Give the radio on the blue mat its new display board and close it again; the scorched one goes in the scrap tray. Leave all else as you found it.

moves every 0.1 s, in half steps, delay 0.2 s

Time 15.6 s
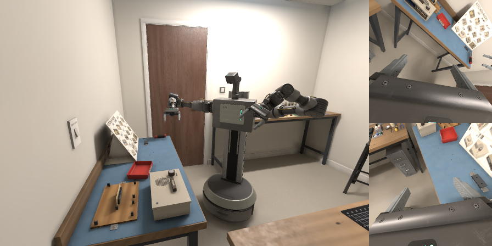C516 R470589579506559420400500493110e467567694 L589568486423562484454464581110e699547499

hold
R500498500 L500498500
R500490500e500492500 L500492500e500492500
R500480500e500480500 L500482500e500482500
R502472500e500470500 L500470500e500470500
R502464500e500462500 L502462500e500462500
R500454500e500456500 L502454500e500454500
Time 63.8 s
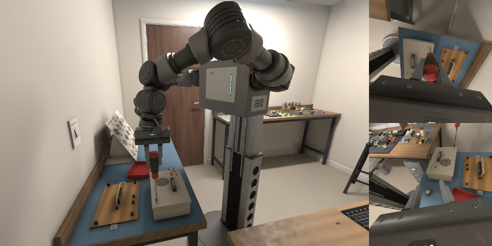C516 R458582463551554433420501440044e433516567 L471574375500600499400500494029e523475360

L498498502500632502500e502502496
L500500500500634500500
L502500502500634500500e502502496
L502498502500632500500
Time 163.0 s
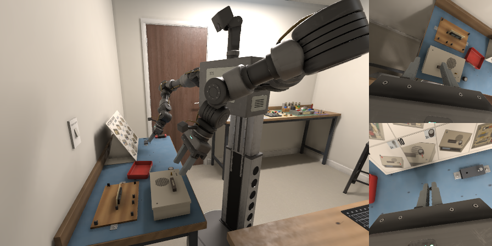C516 R429615535444582490481500598008e459520601 L491575371449586498467483593052e564485332

R480512587500520500500
R485510569500516500500
R490508546500510500500
R495506530500506500500
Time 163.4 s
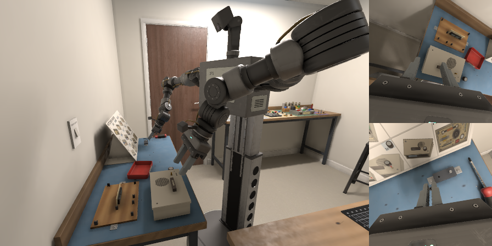C516 R424618554443582497495500600008e462514605 L491575371449586498467483593052e564485332

hold
R500500504
hold
hold
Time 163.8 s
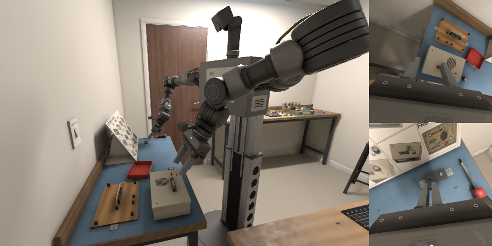C516 R424619558443582499498500600008e463513606 L491575371449586498467483593052e564485332

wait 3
R494502500
R490502500
R482504499502502500500
R476504497
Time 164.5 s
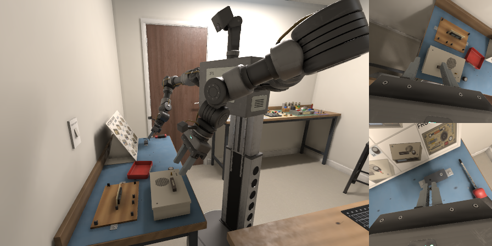C516 R423619558443582499498500600008e463513606 L491575371449586498467483593052e564485332

R472506497
R474506499
R480508499
R486508499
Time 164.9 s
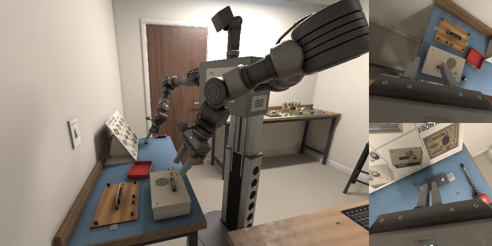C516 R418620557443582500498499600008e462514605 L491575371449586498467483593052e564485332

R492510500
R498510500
R502510500
R502510500
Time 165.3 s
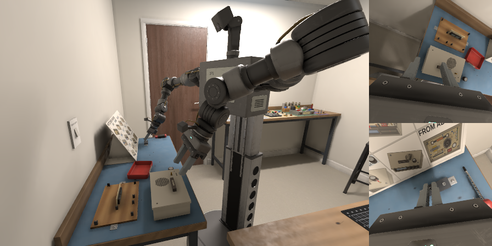C516 R416622557443582500498499600008e461516603 L491575371449586498467483593052e564485332

R500512500
R500516500
hold
hold
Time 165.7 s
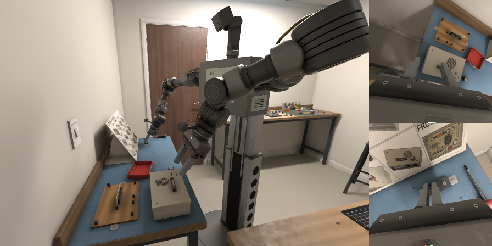C516 R416625557443582500498499600008e460518603 L491575371449586498467483593052e564485332

R500500500
hold
hold
R500500500500500500512
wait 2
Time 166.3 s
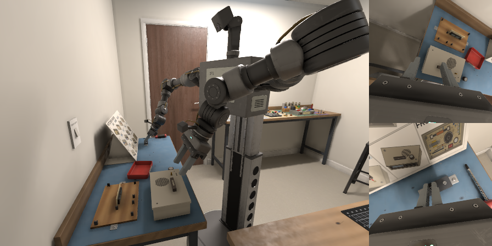C516 R416625557443582500498499600012e460519603 L491575371449586498467483593052e564485332

hold
hold
hold
R500486500 L498506506504492496482
R500472500 L495516516508480492500
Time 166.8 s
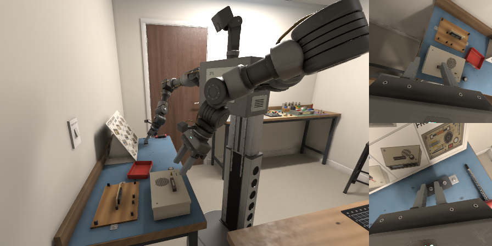C516 R416625557443582500498499600020e460519603 L491575371449586498467483593052e564485332

R500458500 L491532532517460485500
R500454502 L488546546525442479500
R500454502 L485558559533426471500e383512557
R498458500 L483566569538416466500e387522561
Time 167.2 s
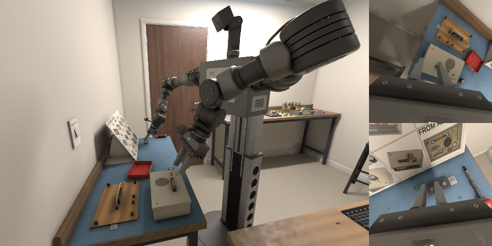C516 R416619557443582500498499600020e462513605 L490579375455589496449478583034e551485337

R498464498 L483568575540410464500e399538562
R500472500 L483568575540410466500e424554549
R502480500 L485562569535418468500
R500486500 L487552561531428471500
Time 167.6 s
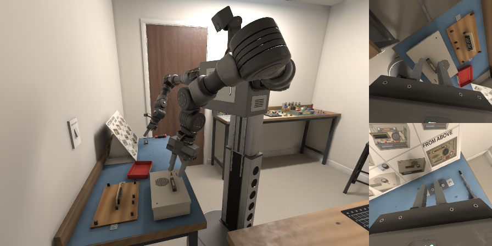C516 R416612557443582500499499600020e463509606 L487591387475597500413478544034e535490346

R502494498 L490544552527442477500
L490532540521454483500
L493522528515468489500
L495514516508480492500
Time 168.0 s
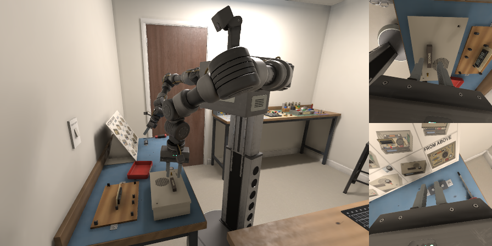C516 R416609557443582500498499600020e464507607 L484602400493599515401494488034e526503353

L498506508
hold
R500500500
hold
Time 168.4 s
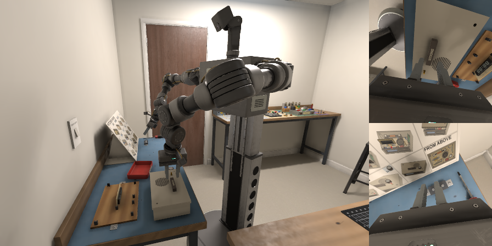C516 R416609557443582500498499600020e464507607 L483605404495598519403500476034e525506354

hold
L502508498
L502516500
L504522500502500500500
L502520502
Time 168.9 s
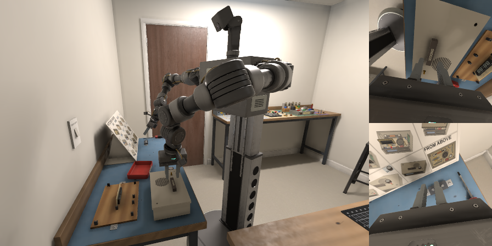C516 R416609557443582500498499600020e464507607 L483606404495598519403500476034e525507354

L502516500
L502512500
L500510500
L500512500
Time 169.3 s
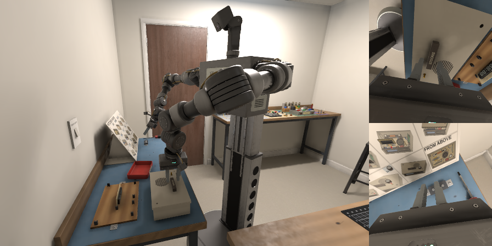C516 R416609557443582500498499600020e464507607 L484610404495598520403500476034e525510354

L500518500
L502522500
L500516500
hold
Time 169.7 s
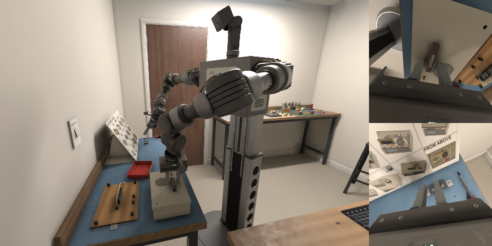C516 R416609557443582500498499600020e464507607 L484613404495598520403500476034e525513354

L500500500
hold
hold
L500500500500500500466
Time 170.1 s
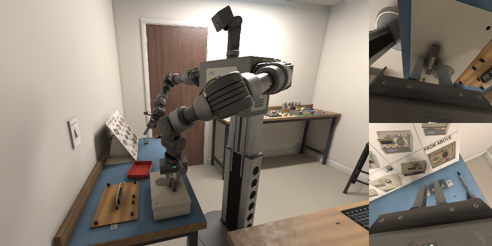C516 R416609557443582500498499600020e464507607 L484614404495598520403500476034e525513354

hold
hold
hold
hold
hold
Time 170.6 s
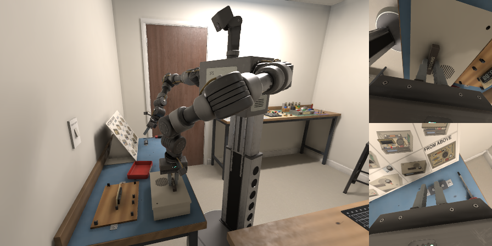C516 R416609557443582500498499600020e464507607 L484614404495598520403500476015e525513354

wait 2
R507498486500496500496 L500488500e500484498
R514494467500490500500 L500476500e498476498
R527490435502480498500 L500464500
R538486408504472498500 L502458500
R547482388504466496500 L500454498
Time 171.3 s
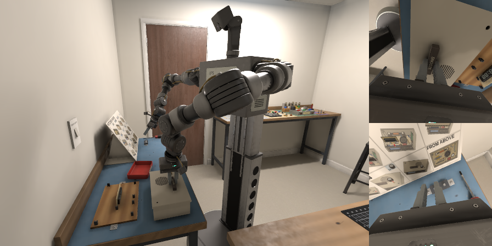C516 R417609553443582497494499600016e463509606 L484611404495598520403500476015e525510354

R552482378504462496500 L502456494
R552482376504462496500e450550446 L511464476500496500500
R554484376502462496500e439550425 L524472453500492500500
R554484374502462496500e426552401 L540478422500486500500
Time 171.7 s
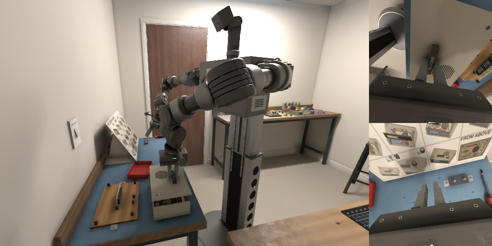C516 R427606531447584487471496596016e456517599 L484603403495598520403500476015e527504352

R554488374504462496500e418552374 L551482400500482500500
R554490374504462496500e417542348 L555482388500480500500
R554492374504462496500e416514326 L555484388500480500500
R554496376504462496500e420484312 L555482390500482500500
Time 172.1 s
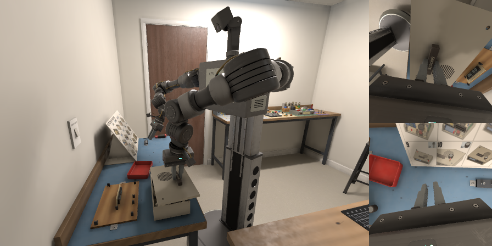C516 R436603510453585476450496586016e445525584 L490599391494598519405500468015e537501343

R554500376506462496500e433458305 L555482390500482500500e598480456
R554502378506462496500e458460322 L557482388500480500500e594482462
R556500378504462496500e483478349 L555482390500480500500e589484470
R557500380504462496500e498498372 L553484400500482500500e581490478
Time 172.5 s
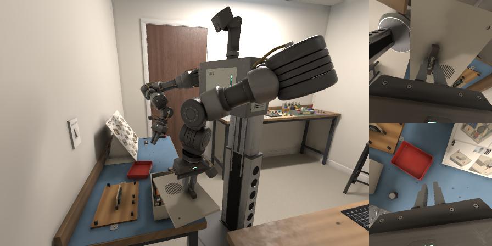C516 R448602482463587467427495568016e428522540 L502595366491598518411500455015e561497332

R558500378504462496500e507506382 L546482410498484500500e571490485
R558502378504462496500e515510395 L537486426498486500500e556492493
R558504378502462496500e518512407 L529492441500490500500e540494494
R558504378502462496500 L520494459500492500500
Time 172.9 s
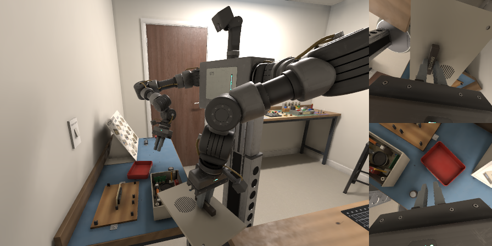C516 R458602461473588462413494550016e428522521 L512592348489598517416500445015e573495329

R556506378502462496500e528522419 L511496474
R555508380504462496500e532528421 L507496488
R555512382504462496500e538526420
R555514382502462496500e542514416
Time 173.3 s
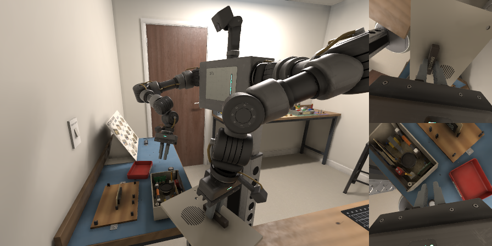C516 R469603437485590459403496526016e432524502 L516591339488598517420500440015e579494328

R555514382502462496500
R551512388502464496500
R547512398502468496500
R538510416500474498500
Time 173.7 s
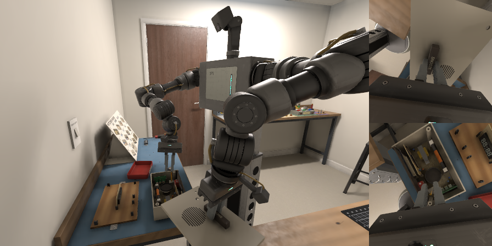C516 R480606413498591459400498500016e440528486 L516591339488598516420500440015e580494328

R531508435500478498500
R520506459500486498500
R511504474500492500500
R504502490500496500500
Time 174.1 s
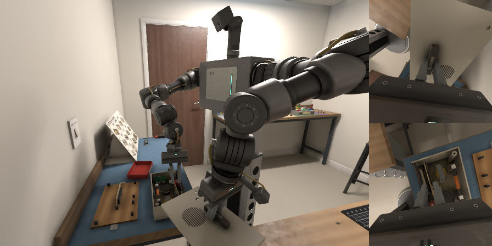C516 R488608396508592462402500480016e450528472 L516591339488598516420500440015e580494328

R502500496
hold
hold
hold
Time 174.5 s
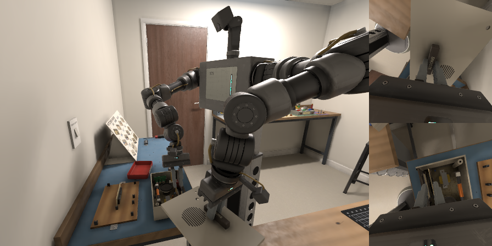C516 R490609392510592462403500476016e453528469 L516591339488598516420500440015e580494328

R498510502
R496520502
R496526502
R496524500500498502500
R498520500
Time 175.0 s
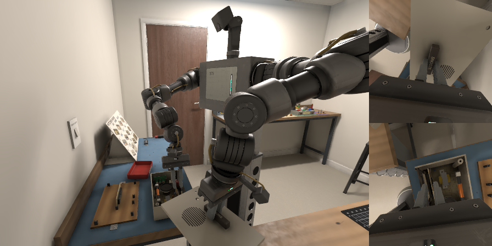C516 R490611392510592462403500476016e453529469 L516591339488598516420500440015e580494328

R500514500
R500510500
R502510500
R500516502
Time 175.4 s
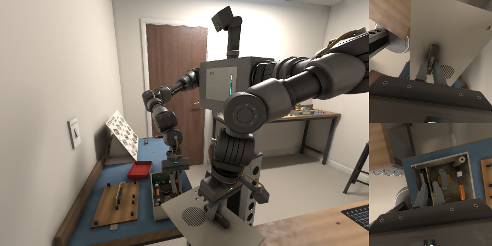C516 R489615392509592462403499475016e454532469 L516591339488598516420500440015e580494328

R500522502
hold
R500506500
hold
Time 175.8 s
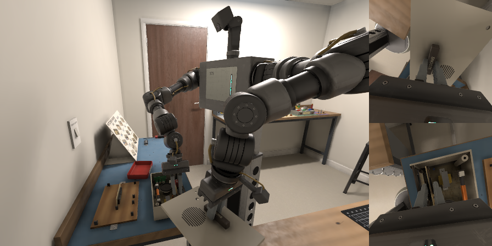C516 R489618392509592462403500475016e454533470 L516591339488598516420500440015e580494328

hold
hold
R500500500500500500484
hold
hold
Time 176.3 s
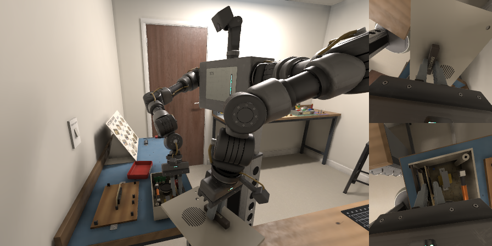C516 R489619392509592462403499475016e455534469 L516591339488598516420500440015e580494328

hold
hold
hold
R498486500
R498472500
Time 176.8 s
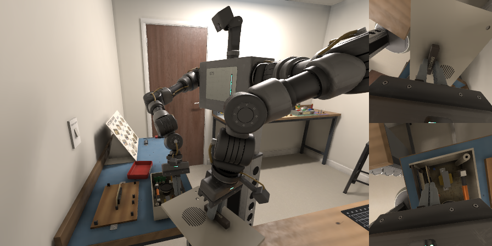C516 R489619392509592462403500475001e455534469 L516591339488598516420500440015e580494328

R498458500
R498450502
R498446502
R498444500
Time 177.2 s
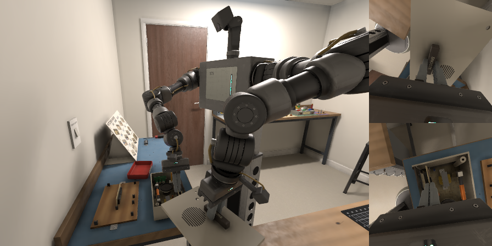C516 R489613392509592462403500476001e454531469 L516591339488598516420500440015e580494328

R500446500500500500500
R498446502
R489454516498500504500
R475462531498498510500
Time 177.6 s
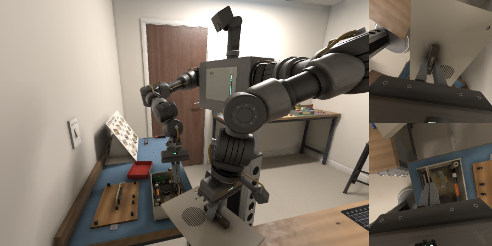C516 R489601392509592462403500476001e451523469 L516591339488598516420500440015e580494328

R449480560495498518500
R428498583493498526500
R418508596491496530500 L498498502
R415508598491496532500
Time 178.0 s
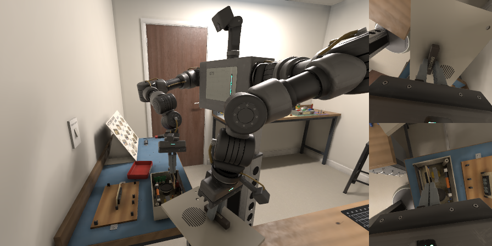C516 R482597400502592460404491475001e446519473 L517591339488598516420500440015e580494328

R416508596491496530500
R418512596493496530500
R418518596493496532500
R420524594491496532500e471522617
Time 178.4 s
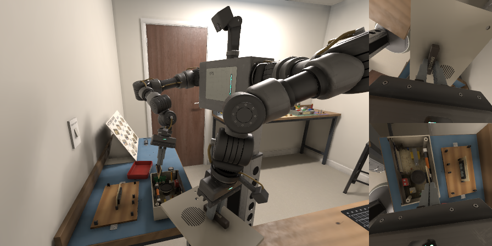C516 R465598419484587453408469474001e435519491 L516591339488598516420500440015e579494328

R420532594491496532500e476532635
R422536591491496530500e487542652
R430538585491498528500e501548650
R437536575491498526500e512544631
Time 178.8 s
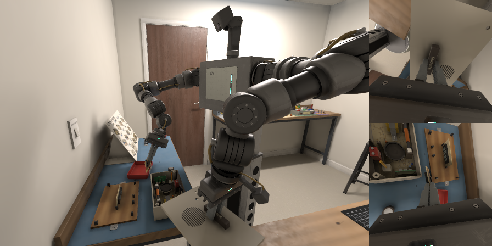C516 R448604439466578447419447474001e428525521 L516591339488598516420500440015e579494328

R447530562493498522500
R458522546495498518500
R471516531495498514500
R483510517
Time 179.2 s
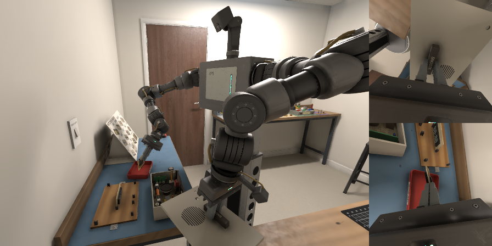C516 R437611452456570444428435476001e431532542 L516591339488598516420500440015e580494328

R492504508498500504500
hold
hold
hold
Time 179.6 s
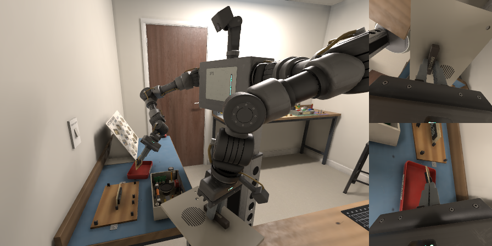C516 R434612455453567443431432476001e432534545 L516591339488598516420500440015e580494328

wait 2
R500510502
R500520502500500502500
R502530502500502502500
R502530500
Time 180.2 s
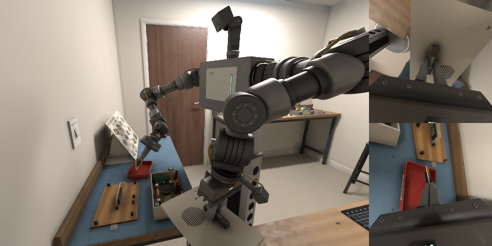C516 R434613455453567443431432476001e432535545 L516591339488598516420500440015e579494328

R502530502500502500500
R500526502500502500500
R500522502
R502516500
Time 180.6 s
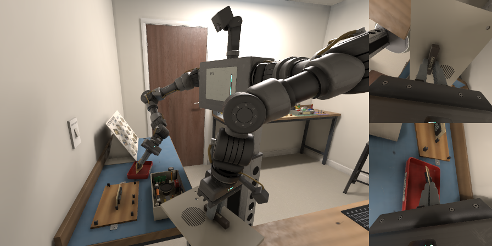C516 R435619455452567443431431477001e434540543 L516591339488598516420500440015e579494328

R500510500
R500506500
hold
hold
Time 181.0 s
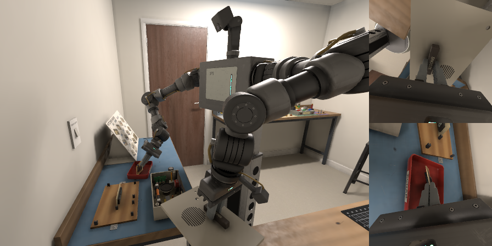C516 R435622455452567444431431478001e434541543 L516591339488598516420500440015e579494328

R502502500500500500529
hold
hold
hold
hold
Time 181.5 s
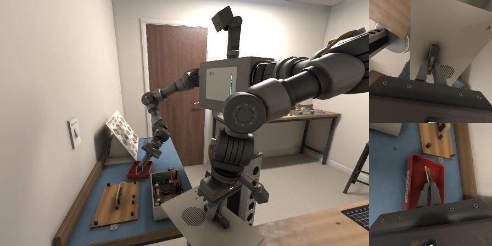C516 R435623455452567444431431478012e435542542 L516591339488598516420500440015e579494328

hold
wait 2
R506488508500500500488
R512476511500500498500
R518462495500500490500
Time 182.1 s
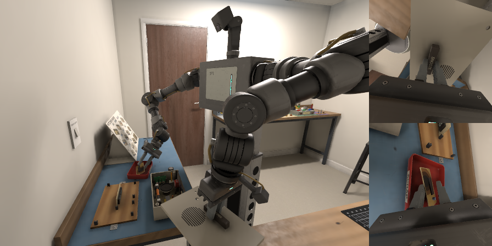C516 R435623455452567444431431478030e435541543 L516591339488598516420500440015e579494328

R524456467499500480500e479454481
R517464433499500470500
R510480408502498464500
R503490390502500458500
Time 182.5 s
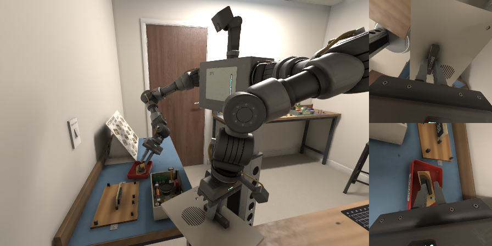C516 R438616453456570443427436478018e433537543 L516591339488598516420500440015e579494328

R505490384502500454500
R505486380502500454500
R507484380502500454500
R507486388502500456500
